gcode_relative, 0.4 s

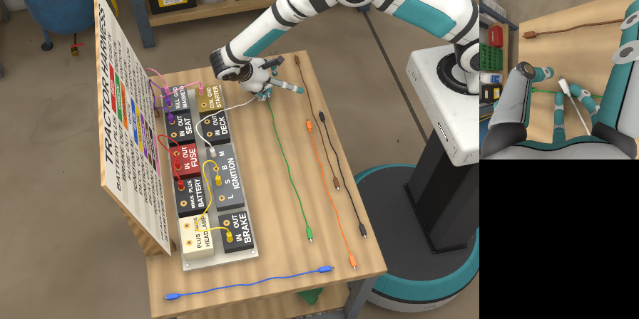R 510 -258 30, -54 -34 -77, 66 40 -64, 39, tips 0 -28 147, 113 -36 129, 16 22 146, -16 22 146, -109 -35 132. Base. Camera 732 747 1171, -6 -55 -84, -98 18 -5

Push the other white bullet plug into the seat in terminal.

G91 G1 X-1.1 Y0.4 Z-5.7 A0.4 B-0.2 C0.0 S38.3
M100 (thumb) 0.0 1.6 0.4
M100 (middle) -1.3 -1.1 0.6
